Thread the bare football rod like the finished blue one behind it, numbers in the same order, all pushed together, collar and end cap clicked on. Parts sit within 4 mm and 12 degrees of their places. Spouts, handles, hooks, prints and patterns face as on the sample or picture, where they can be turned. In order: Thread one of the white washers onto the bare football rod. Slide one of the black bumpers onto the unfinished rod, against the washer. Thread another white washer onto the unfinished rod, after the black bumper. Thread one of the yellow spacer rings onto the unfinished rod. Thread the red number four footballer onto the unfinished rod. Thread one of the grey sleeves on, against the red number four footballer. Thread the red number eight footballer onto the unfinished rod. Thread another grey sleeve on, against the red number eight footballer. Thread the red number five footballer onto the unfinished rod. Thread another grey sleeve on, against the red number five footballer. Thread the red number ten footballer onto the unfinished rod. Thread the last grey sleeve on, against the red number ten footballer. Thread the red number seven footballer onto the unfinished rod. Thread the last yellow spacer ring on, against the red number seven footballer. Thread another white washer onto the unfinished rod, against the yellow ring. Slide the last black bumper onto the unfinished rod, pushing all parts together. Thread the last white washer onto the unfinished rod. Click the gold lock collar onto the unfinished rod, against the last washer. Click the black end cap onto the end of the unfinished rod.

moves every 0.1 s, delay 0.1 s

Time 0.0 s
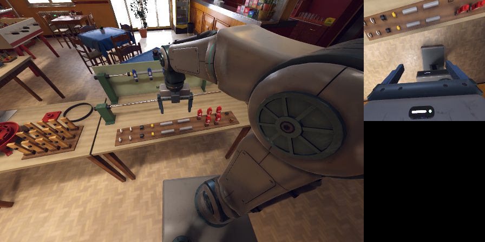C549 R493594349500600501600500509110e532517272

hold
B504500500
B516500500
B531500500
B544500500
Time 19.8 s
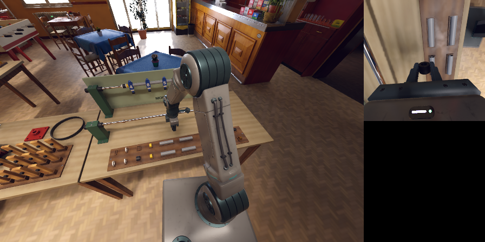C549 R492656375500600500522500402028e516533320

R553494515
R553495514
R554496514
R554497514
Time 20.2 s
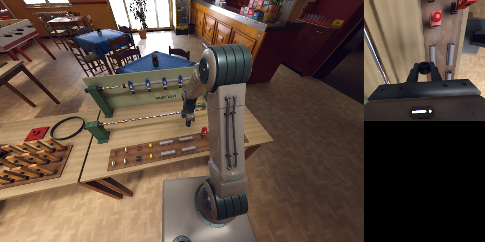C549 R515654381500600500522501402028e526532321

R554497513e528502505
R554497513e528503506
R555497513
R554498513500500500500
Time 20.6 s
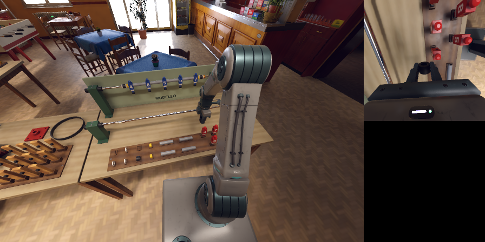C549 R539653387500600500522500402028e538533324

R553498514
R554499515
R554499516
R553499516
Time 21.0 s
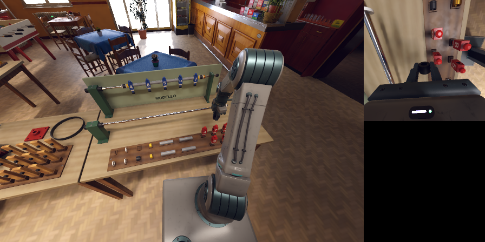C549 R563652393500600500522500402028e549537328

R552500518
R551501521
R548502527
R544503534
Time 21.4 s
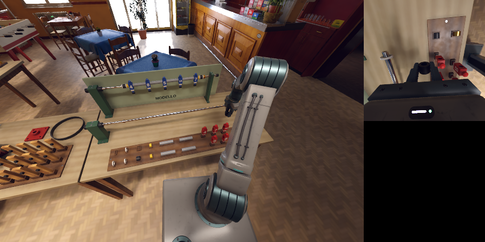C549 R585653403500600500522500402028e559546334

R532504541
R515505547
R502504543
R494503533
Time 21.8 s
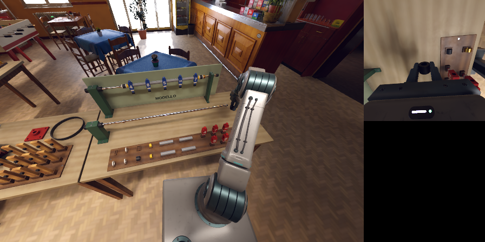C549 R594655421500600500522500402028e564563346

R494501519
R497500507
hold
hold
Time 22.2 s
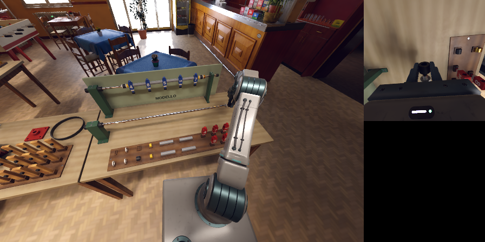C549 R592655426500600500522500402028e563567349

hold
R494500500
R490500499
R488499498
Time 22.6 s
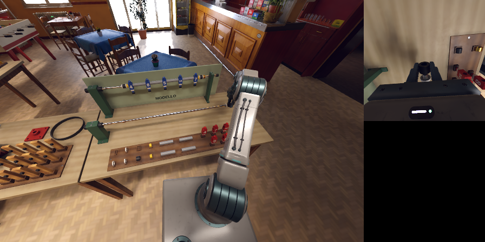C549 R590655426500600501522501402028e562566348

R488500497
R479500497
R468500494e489487495
R453500491
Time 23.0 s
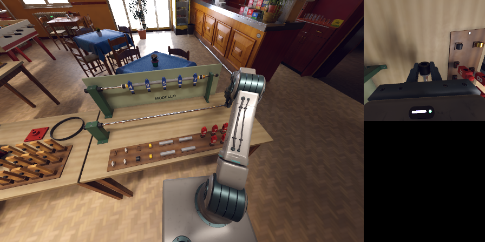C549 R583655424501600501521501402028e558561347

R444500489
R439500488499499502500
R438500487
R439500487
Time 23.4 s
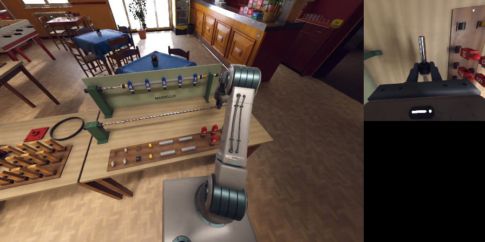C549 R562655420501600501522500402028e547553344

R439500488
R440500487
R440500487
R440500487
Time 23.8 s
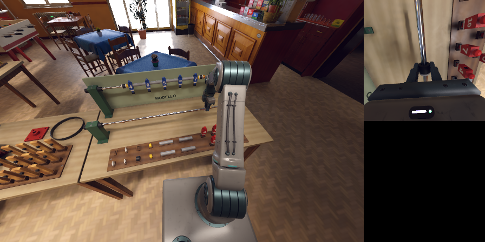C549 R540655415501600501522500402028e536548341

R440500487
R441500487
R441500487e478496494
R440500487e478497495
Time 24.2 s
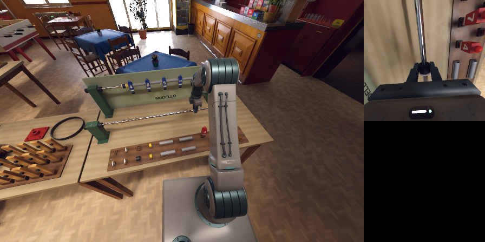C549 R518655410501600501522500402028e526546338

R440500487e476499495
R439500487e475500495
R439500486500500501500e475501495
R440500486
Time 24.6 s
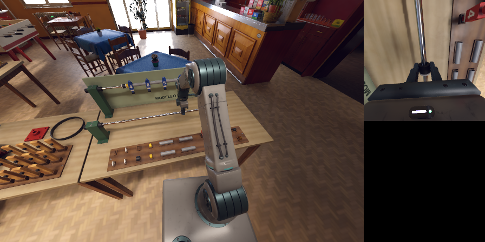C549 R496655405501600501521500402028e515546336

R440500486
R440500487
R440500486
R440500486
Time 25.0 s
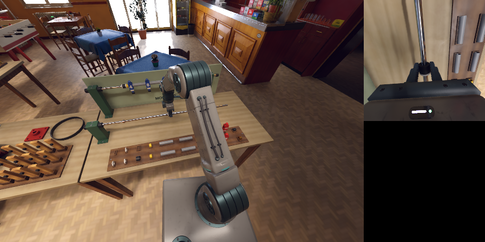C549 R473655400502600501521500402028e504548334

R439500486
R439500486
R440500486
R440500486
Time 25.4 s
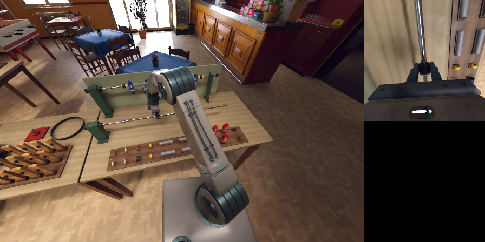C549 R451655395502600501521500402028e492552332

R440500486
R439500486
R439501486
R440501486
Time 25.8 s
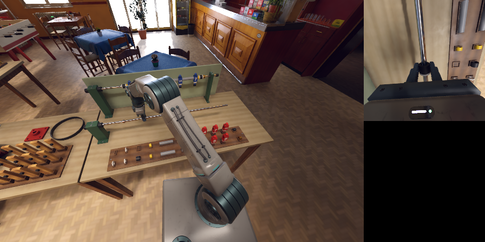C549 R429655390502600500521500402028e480560330

R442500486
R450501488
R459501489
R470500491
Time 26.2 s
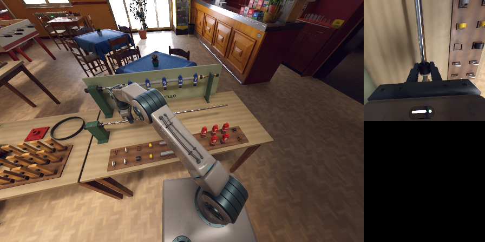C549 R410655386501600500521500402028e471571328

R479501493
R487500495
hold
hold
